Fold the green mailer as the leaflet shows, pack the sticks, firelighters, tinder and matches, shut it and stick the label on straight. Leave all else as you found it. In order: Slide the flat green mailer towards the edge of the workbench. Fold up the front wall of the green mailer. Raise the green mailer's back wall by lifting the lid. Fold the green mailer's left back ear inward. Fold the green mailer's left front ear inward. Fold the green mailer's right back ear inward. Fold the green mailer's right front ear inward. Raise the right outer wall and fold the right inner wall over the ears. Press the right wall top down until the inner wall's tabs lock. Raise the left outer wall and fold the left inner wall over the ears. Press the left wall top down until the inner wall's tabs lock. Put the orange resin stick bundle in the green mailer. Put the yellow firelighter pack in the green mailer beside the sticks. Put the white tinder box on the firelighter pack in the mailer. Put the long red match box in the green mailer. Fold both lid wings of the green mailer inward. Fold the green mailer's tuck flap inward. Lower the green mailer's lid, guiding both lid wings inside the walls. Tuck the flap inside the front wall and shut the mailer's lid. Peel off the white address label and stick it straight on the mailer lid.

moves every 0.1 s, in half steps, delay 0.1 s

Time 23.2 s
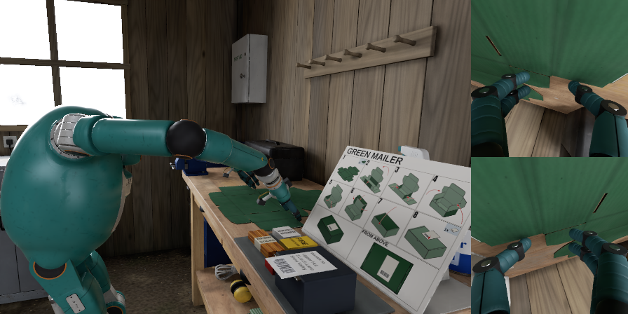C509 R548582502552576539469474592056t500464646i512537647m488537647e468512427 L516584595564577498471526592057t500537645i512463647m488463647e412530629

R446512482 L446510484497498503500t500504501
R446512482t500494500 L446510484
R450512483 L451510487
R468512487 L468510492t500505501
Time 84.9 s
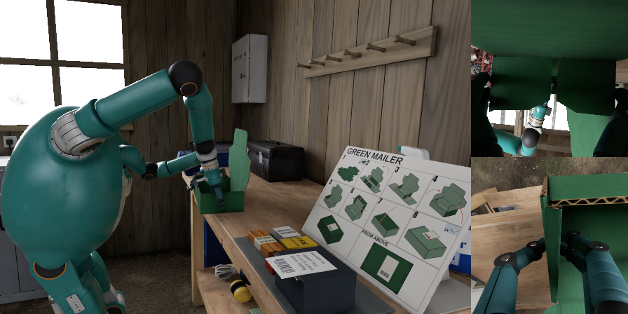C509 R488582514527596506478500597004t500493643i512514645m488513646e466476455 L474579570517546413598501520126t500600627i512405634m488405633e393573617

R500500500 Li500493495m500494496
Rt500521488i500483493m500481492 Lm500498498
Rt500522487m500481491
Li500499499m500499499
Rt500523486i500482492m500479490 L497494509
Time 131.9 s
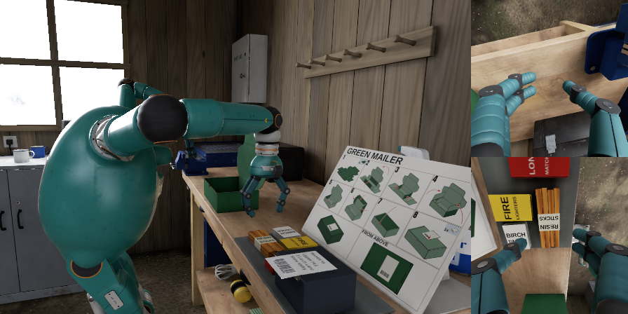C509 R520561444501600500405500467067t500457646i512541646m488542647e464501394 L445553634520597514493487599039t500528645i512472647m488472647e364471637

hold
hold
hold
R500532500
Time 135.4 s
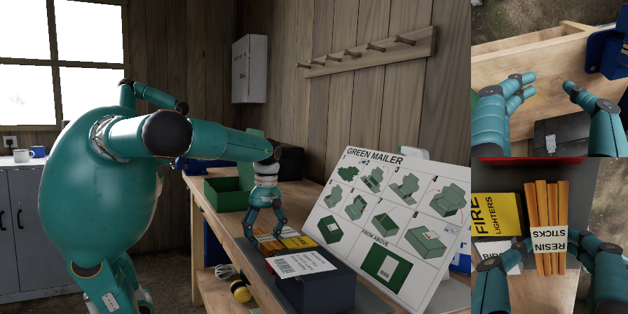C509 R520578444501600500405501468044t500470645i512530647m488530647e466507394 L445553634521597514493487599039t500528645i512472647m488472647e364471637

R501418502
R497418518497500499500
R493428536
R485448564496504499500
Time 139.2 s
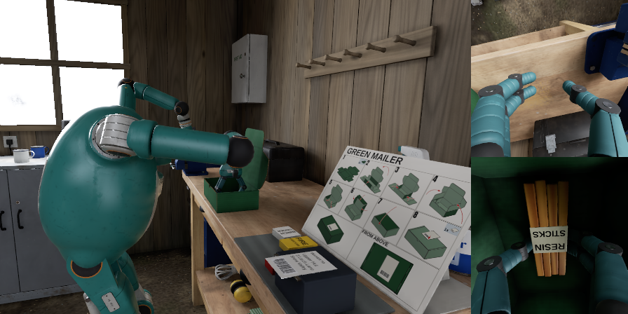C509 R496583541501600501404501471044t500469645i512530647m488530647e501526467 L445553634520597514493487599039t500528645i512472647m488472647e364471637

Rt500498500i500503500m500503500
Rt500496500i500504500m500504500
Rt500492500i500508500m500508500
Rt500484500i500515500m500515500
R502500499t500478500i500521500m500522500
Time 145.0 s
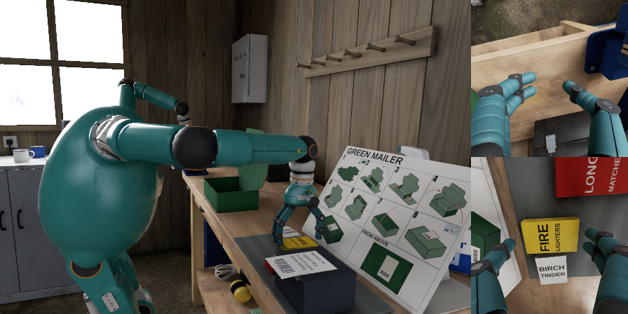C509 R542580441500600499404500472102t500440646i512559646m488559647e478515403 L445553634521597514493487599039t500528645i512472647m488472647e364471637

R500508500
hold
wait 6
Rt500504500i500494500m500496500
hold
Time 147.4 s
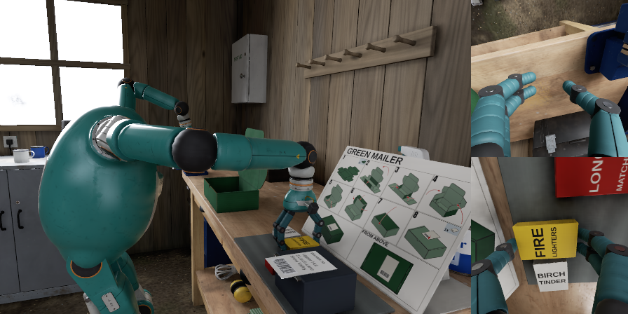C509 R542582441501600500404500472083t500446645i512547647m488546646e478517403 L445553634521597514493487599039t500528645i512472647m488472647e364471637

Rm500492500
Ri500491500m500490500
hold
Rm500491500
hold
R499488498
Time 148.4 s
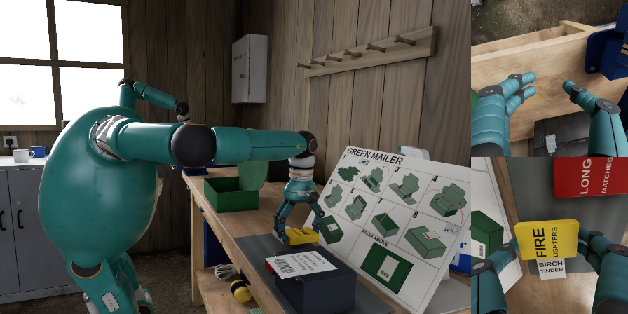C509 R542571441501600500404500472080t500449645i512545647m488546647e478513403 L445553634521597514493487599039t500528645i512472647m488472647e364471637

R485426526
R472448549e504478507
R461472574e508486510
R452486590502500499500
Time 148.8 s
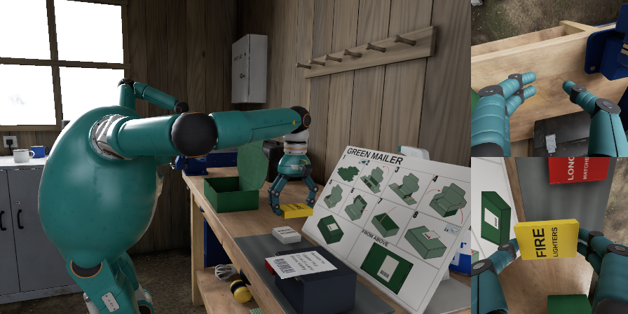C509 R536559451501600500404501472080t500449645i512545647m488546647e479508404 L445553634521597514493487599039t500528645i512472647m488472647e364471637

R446492598
R444488598
R445490600502500499500
R445490600
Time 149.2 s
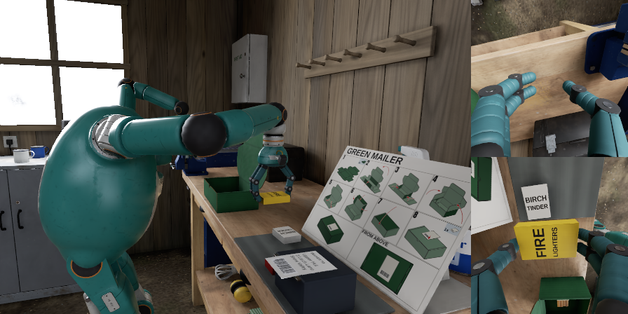C509 R524557473502600501404502472080t500449645i512545647m488546647e484509410 L445553634520597514493487599039t500528645i512472647m488472647e364471637

R445490600
R447490600503500501500e539502561
R447492602
R450494603
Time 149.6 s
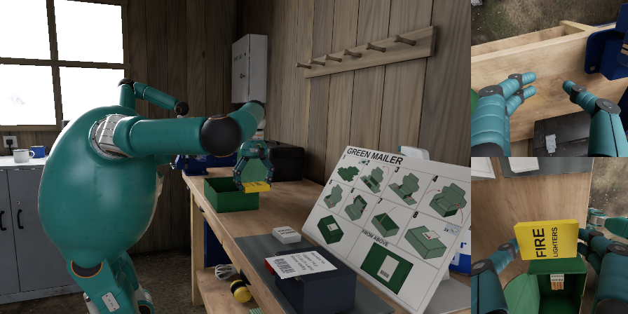C509 R512555496502600502404503472080t500449645i512545647m488546647e493511424 L445553634521597514493487599039t500528645i512472647m488472647e364471637

R457500605
R462504607
R464508609
R466510608500500500500
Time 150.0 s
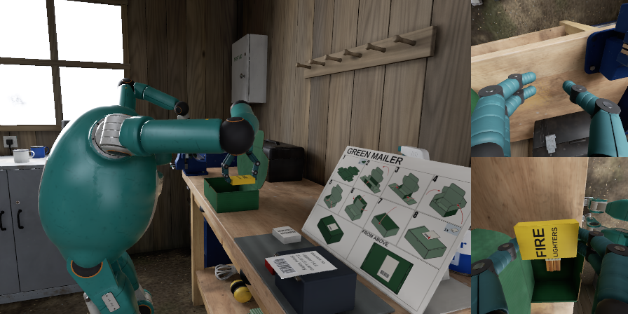C509 R503556520502600502404502472080t500449645i512545647m488546647e500513446 L445553634520597514493487599039t500528645i512472647m488472647e364471637

R467510610e513498609
R467508610500498500500
R469508609
R468508607500500500500
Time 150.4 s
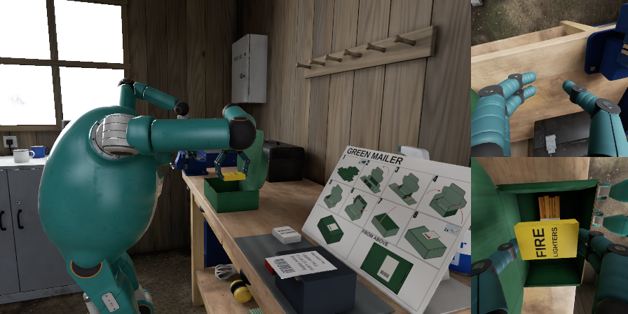C509 R495558544501600501404501471080t500449645i512545647m488546647e501513471 L445553634520597514493487599039t500528645i512472647m488472647e364471637

R469510603499500503500
R474516587
R480530566
R488546540
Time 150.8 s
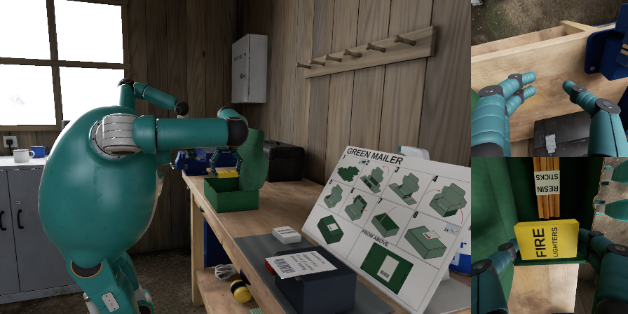C509 R489562564500600500404500471080t500449645i512545647m488546647e496514490 L445553634520597514493487599039t500528645i512472647m488472647e364471637

R497558516
R499566503
R499568498
R499560498e499526496
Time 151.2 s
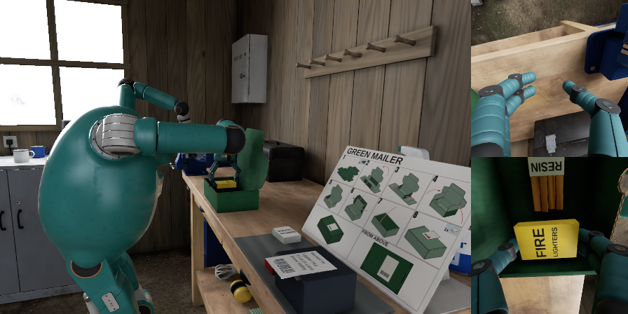C509 R489576566500600500404500471080t500449645i512545647m488546647e496523491 L445553634520597514493487599039t500528645i512472647m488472647e364471637

R500546500
R500528500
hold
hold
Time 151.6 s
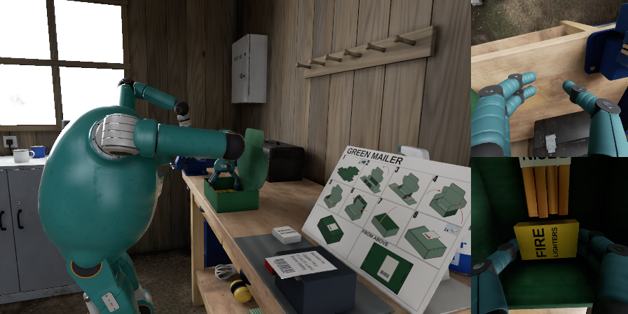C509 R489583566500600501404500471080t500449645i512545647m488546647e495525491 L445553634521597514493487599039t500528645i512472647m488472647e364471637

hold
R500500500t500505500i500496500m500496500
Rt500501500i500500501m500500501
Rt500498500i500502500m500502500
Rt500497500i500503500m500503500
Rt500496500i500503500m500503500
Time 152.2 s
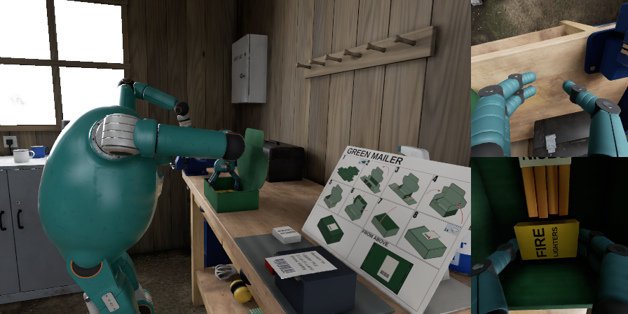C509 R489583566500600501404500471083t500448645i512547647m488547647e495525491 L445553634521597514493487599039t500528645i512472647m488472647e364471637

Rt500495500i500506500m500506500
Rt500498500
Rt500501500
hold
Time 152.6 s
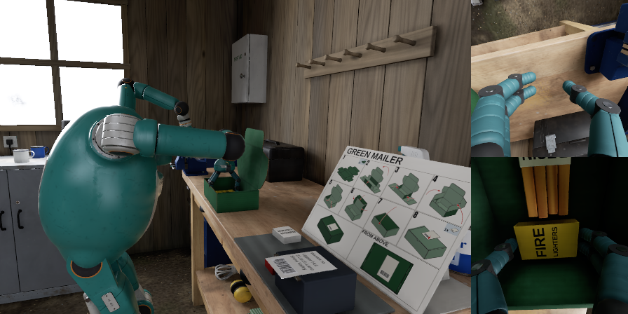C509 R489583566500600501404500471092t500443645i512552647m488552647e495525491 L445553634521597514493487599039t500528645i512472647m488472647e364471637

hold
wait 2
R502478499
R502438499
R500410500
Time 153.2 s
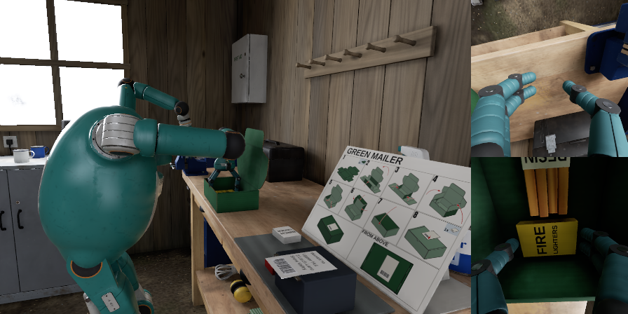C509 R489577566500600501404500471092t500445645i512553647m488554647e496522491 L445553634521597514493487599039t500528645i512472647m488472647e364471637

R500408500
R501422489500502500500
R506438473500506500500
R513458449502514499500
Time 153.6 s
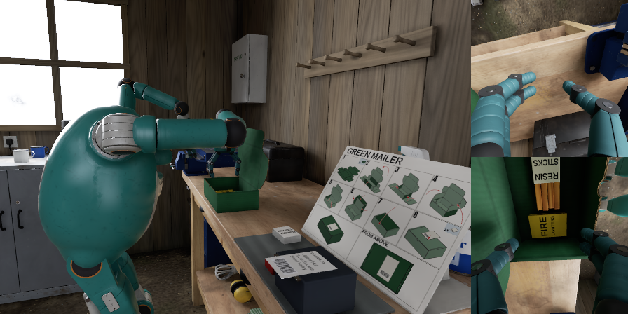C509 R489559563500600501404500473092t500445645i512553647m488554647e497513489 L445553634521597514493487599039t500528645i512472647m488472647e364471637

R519482424502520499500
R523500404503526501500e524502400
R526502394504528501500
R529502389504530499500
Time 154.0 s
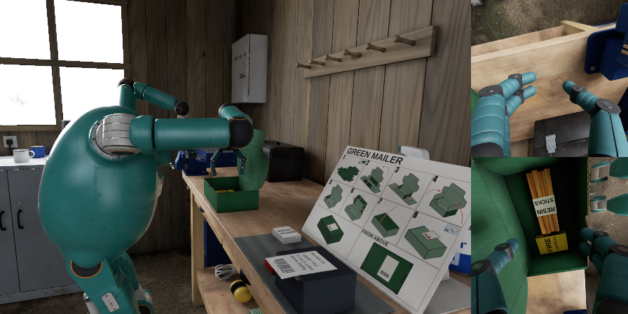C509 R494557546501600504401501489092t500445645i512553647m488554647e501513475 L445553634521597514493487599039t500528645i512472647m488472647e364471637

R528504388502532499500
R531504389503534501500
R538504391503536501500
R547504394500540500500
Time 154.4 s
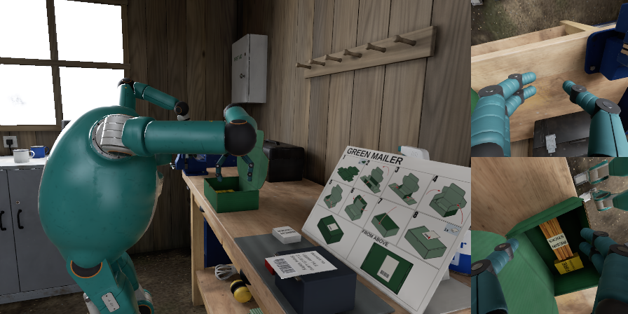C509 R502558518503600506402502518092t500445645i512553647m488554647e500514442 L445553634521597514493487599039t500528645i512472647m488472647e364471637

R555504400499546503500
R558504403497550503500
R560504402497550503500
R560504402497550503500
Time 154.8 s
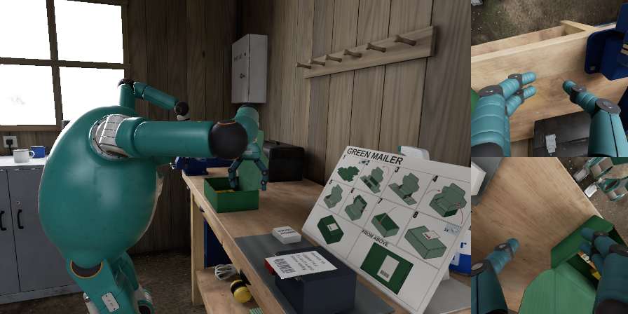C509 R515559496503600504415500552092t500445645i512553647m488554647e493513423 L445553634521597514493487599039t500528645i512472647m488472647e364471637

R560504402497552503500e465482444
R560504402496550501500
R562504402496550501500
R560506402497550503500
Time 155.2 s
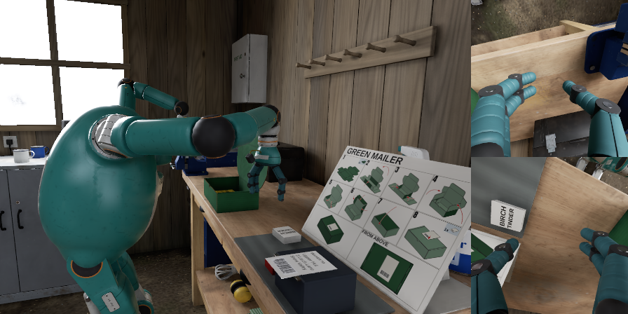C509 R526559477502600502437500578092t500445645i512553647m488554647e487510414 L445553634521597514493487599039t500528645i512472647m488472647e363471637

R560504402498550501500
R546504424498540501500
R522502463498518501500
hold
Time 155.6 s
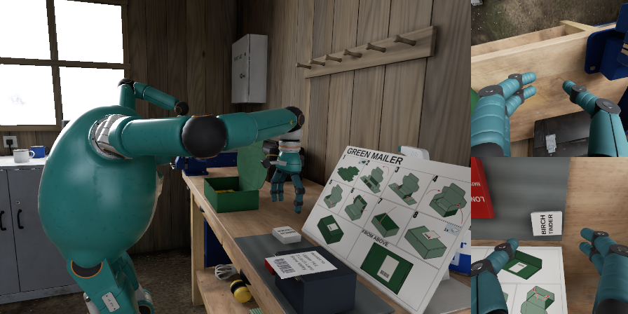C509 R537560458500600501465500594092t500445645i512553647m488554647e483510408 L445553634521597514493487599039t500528645i512472647m488472647e364471637

hold
hold
hold
R498532501500496500500t500499500i500501499m500501499
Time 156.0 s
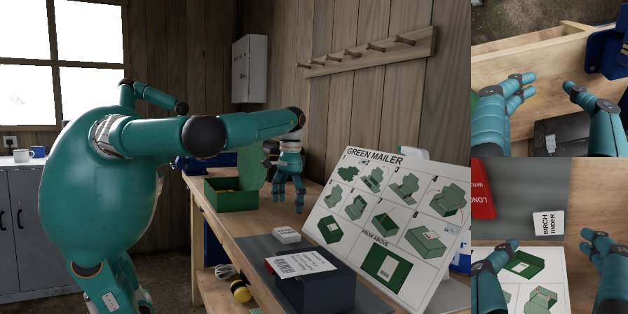C509 R537560458501600500465500594092t500445645i512553647m488554647e482510408 L445553634521597514493487599039t500528645i512472647m488472647e364471637

R498564501500494500500
R498576501m500501500
R501572502i500501500e499522498
R501564502
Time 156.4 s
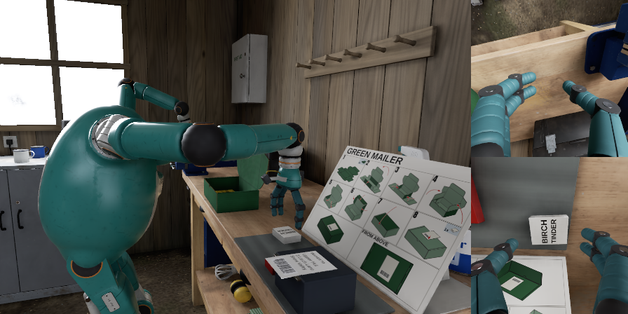C509 R537576458500600500463500593093t500444645i512554646m488555647e482515408 L445553634521597514493487599039t500528645i512472647m488472647e364471637

R500550500
R499528498
hold
hold
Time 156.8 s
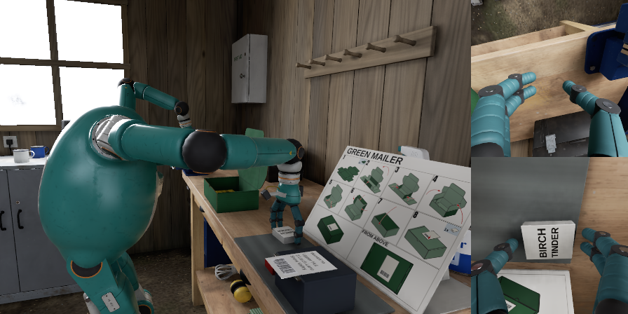C509 R537582458501600500463500593094t500444645i512555646m488555647e483518408 L445553634521597514493487599039t500528645i512472647m488472647e364471637

hold
Rt500506500i500494500m500495500
hold
hold
Ri500494500m500495500
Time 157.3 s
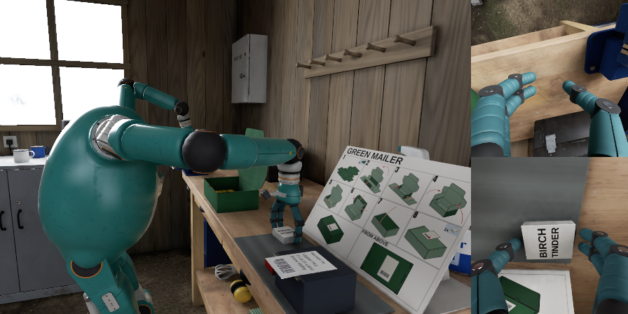C509 R537582458501600500463500593085t500449645i512550646m488551647e482518408 L445553634521597514493487599039t500528645i512472647m488472647e364471637

Ri500495500m500495500
Rt500501500i500495500m500495500
Rt500503500i500495500m500495500
Rt500504500i500495500m500495500
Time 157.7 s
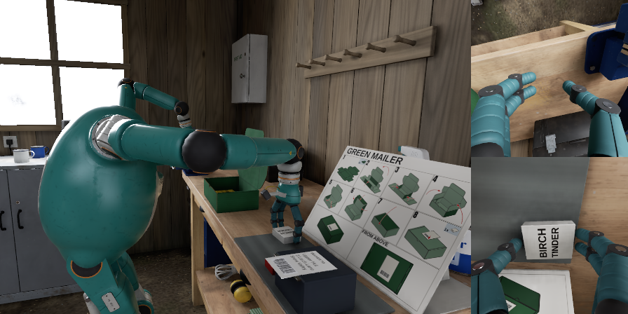C509 R537582458501600500463500593078t500450645i512545646m488546647e482518408 L445553634521597514493487599039t500528645i512472647m488472647e364471637

Rt500504500i500495500m500495500
Rt500504500i500495500m500495500
Rt500504500i500495500m500495500
Rt500505500i500495500m500495500
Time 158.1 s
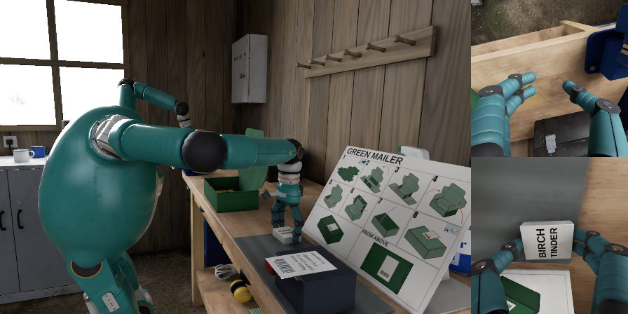C509 R537582458501600500463500593068t500455645i512539646m488539647e482518408 L445553634521597514493487599039t500528645i512472647m488472647e364471637

Rt500499500i500501500m500495500
Rt500502500i500499500m500499500
Rt500506500i500496500m500497500
Rt500511499i500493499m500495499
Rm500494499
Rt500510499i500492499m500492499
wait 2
R500478500
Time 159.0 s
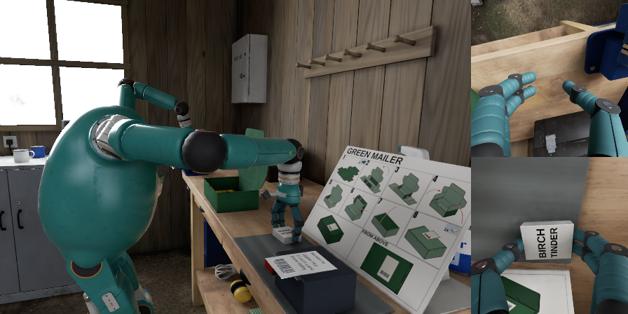C509 R537582458501600500463500593065t500456645i512539646m488538647e482518408 L445553634521597514493487599039t500528645i512472647m488472647e364471637

R500454500
R500432500
R499420504500498500500
R491424518500494500500
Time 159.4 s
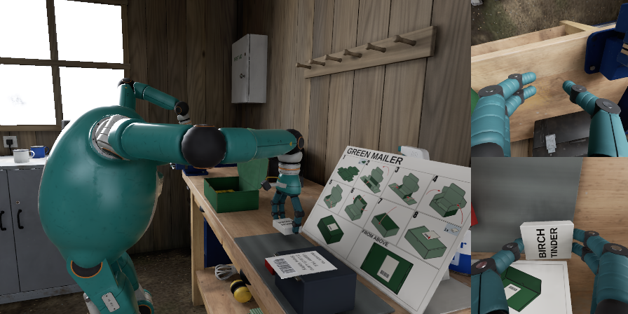C509 R537571458501600500463501593065t500456645i512538646m488538647e482513408 L445553634521597514493487599039t500528645i512472647m488472647e364471637

R482438535500488500500
R471464560498480501500
R459484581499474503500e525498532
R453492593501470502500e530500539
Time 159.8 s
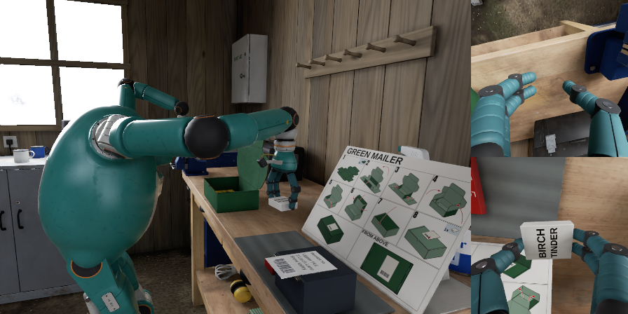C509 R532560468501600499452501588065t500456645i512538646m488538647e486510412 L445553634520597514493487599039t500528645i512472647m488472647e364471637

R449494601500468500500
R448494604500466500500
R450494603500466500500
R449496601501466502500
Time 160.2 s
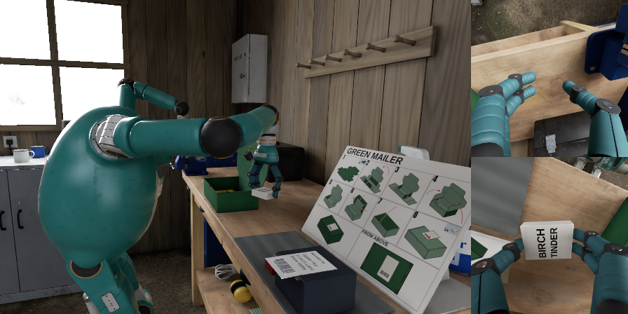C509 R522559488501600499434501575065t500456645i512538646m488538647e492512421 L445553634520597514493487599039t500528645i512472647m488472647e364471637

R447496602501466502500
R450498603501462502500
R452498604500460500500e524500591
R455500605502456499500e519498597
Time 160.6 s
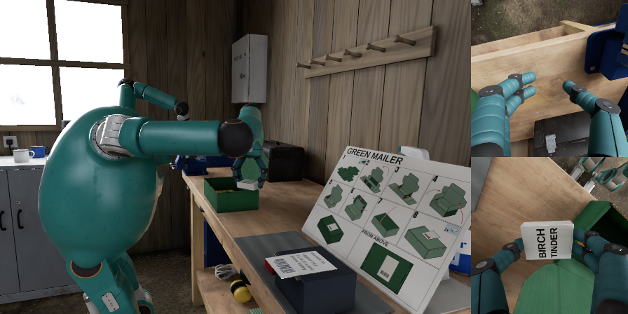C509 R510558513500600499414500551065t500456645i512538646m488538647e500514444 L445553634520597514493487599039t500528645i512472647m488472647e364471637

R457502607503452501500e514500599
R459508606503450501500
R461504606502448499500
R459504604502450499500
